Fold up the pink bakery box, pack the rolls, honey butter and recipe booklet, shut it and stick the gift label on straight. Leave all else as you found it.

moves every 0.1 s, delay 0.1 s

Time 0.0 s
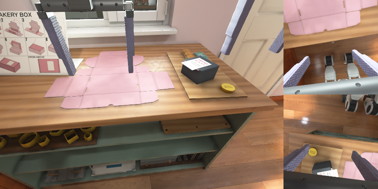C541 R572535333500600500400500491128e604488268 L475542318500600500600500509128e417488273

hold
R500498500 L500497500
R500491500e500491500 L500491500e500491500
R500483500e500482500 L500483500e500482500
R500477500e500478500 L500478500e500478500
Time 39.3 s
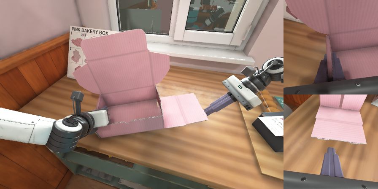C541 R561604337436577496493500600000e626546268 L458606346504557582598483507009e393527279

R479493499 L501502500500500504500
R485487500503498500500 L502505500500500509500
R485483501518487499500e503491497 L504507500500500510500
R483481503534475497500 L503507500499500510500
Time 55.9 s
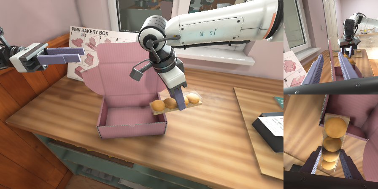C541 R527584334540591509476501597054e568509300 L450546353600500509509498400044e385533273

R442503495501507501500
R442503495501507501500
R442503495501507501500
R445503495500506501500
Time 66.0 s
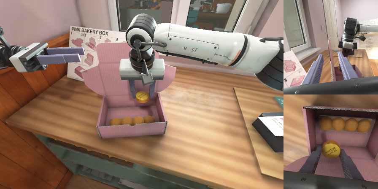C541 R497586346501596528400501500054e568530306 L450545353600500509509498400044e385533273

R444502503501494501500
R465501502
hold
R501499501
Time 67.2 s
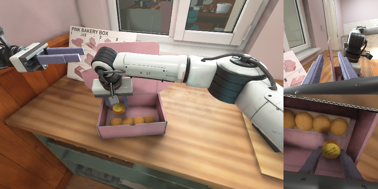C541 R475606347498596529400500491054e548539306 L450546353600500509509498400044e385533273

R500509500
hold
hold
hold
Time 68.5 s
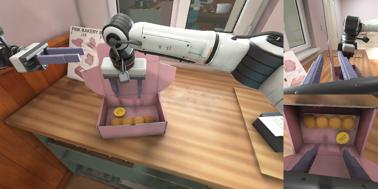C541 R490586347500597526400498506079e558529306 L450546353600500509509498400044e385533273

R565498497494520501500
R565497496494520501500
R565498496494519500500
R565498497494519500500
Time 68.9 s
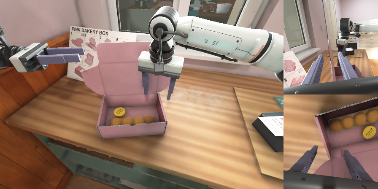C541 R519585345504598517406497535079e581530303 L450545353600500509509498400044e385533273

R565498498494520501500
R563498499495522503500
R560499502496528506500
R558500504496533508500
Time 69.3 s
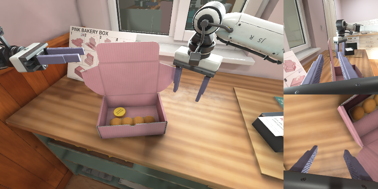C541 R550583345502600508427497569079e604532292 L450545353600500509509498400044e385533273

R557501505496534510500
R557501506497535510500
R557500507497535509500
R557500507497534509500
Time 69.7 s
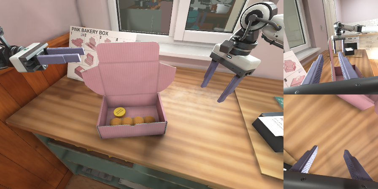C541 R572584347491600504468493594079e615534283 L450545353600500509509498400044e385533273

R557500508498535510500
R557500508498535510500
R557500508498534509500
R557499509499534508500
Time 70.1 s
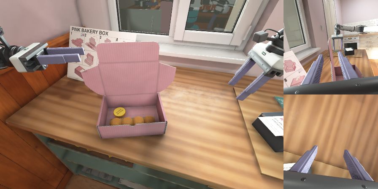C541 R598584351478597508521496598079e623536274 L450545353600500509509498400044e385533273

R556500509504535507500
R555501509508535505500
R555500508510535504500
R556500508510535504500
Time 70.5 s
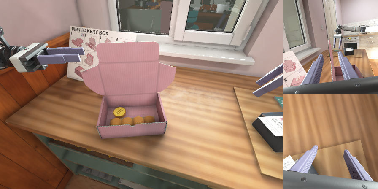C541 R623584354477593527569496572079e629537265 L450545353600500509509498400044e385533273

R557500508510535504500
R557499508510535503500
R557499507510534503500
R557500506510534504500
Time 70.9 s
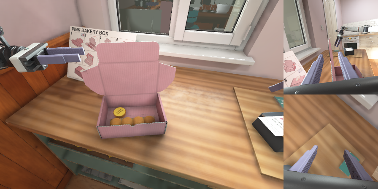C541 R648583358492587549597494525079e634538254 L450545353600500509509498400044e385533273

R555503506510535504500
R549508505509533503500
R531523503506520502500
R515535501
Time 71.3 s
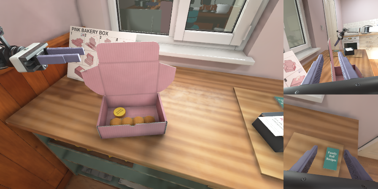C541 R671586360514579559597500476079e635539250 L450545353600500509509498400044e385533273

R505526500
hold
R499500500
hold
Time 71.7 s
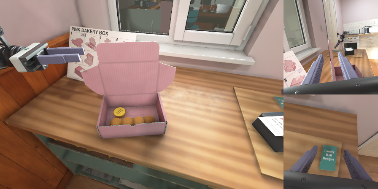C541 R673595360515579560597500474079e635541250 L450545353600500509509498400044e385533273

R500504501
R499520501
R499536501
R499533501
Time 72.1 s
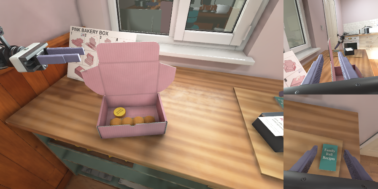C541 R673603360516579560597500474079e635542251 L450545353600500509509498400044e385533273

R500520500
R501508500
R500503500
hold
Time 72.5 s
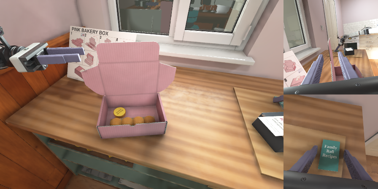C541 R673609360516579560597500474079e634543251 L450545353600500509509498400044e385533273

R499500500500500500466
R500499500
hold
hold
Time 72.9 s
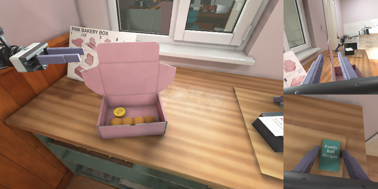C541 R673609360516579560597500474054e634543251 L450545353600500509509498400044e385533273

hold
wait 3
R500479500
R499457500
R498446499
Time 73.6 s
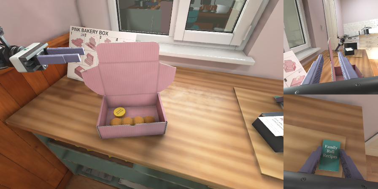C541 R673605360515579560597500475054e634543251 L450546353600500509509498400044e385533273

R493448499
R475464496500498500500
R456481493500497500500
R444492491500496500500
